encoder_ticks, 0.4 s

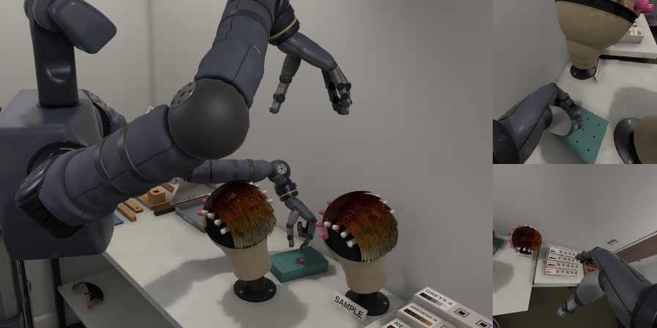R joints 130 40 -84 100 94 -97 60, 487 -148 618, 0 0 -100, 100 0 0, 96, tips 15 -12 123, 21 106 124, 4 106 125, -13 107 122, -28 104 102. L joints 45 28 -27 47 74 -69 -26, 633 266 93, -28 -35 -89, -89 44 11, 6, tips 14 -31 125, 16 -62 126, 7 -44 74, -10 -40 66, -21 -39 60. Torso joints 755. Base. Camera 189 -1001 849, 20 91 -36, 98 -21 3
3530,2499,1090,3183,3116,939,2736,96,15,-12,123,21,106,124,4,106,125,-13,107,122,-28,104,102,2562,2367,1741,2584,2894,1257,1755,6,14,-31,125,16,-62,126,7,-44,74,-10,-40,66,-21,-39,60,755,0,0,2048

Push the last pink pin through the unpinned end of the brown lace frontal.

3530,2499,1090,3182,3116,940,2736,96,15,-12,123,21,106,124,4,106,125,-13,107,122,-28,104,102,2544,2352,1732,2612,2870,1328,1668,6,15,-32,125,16,-62,126,7,-44,74,-10,-40,66,-21,-39,59,755,0,0,2048
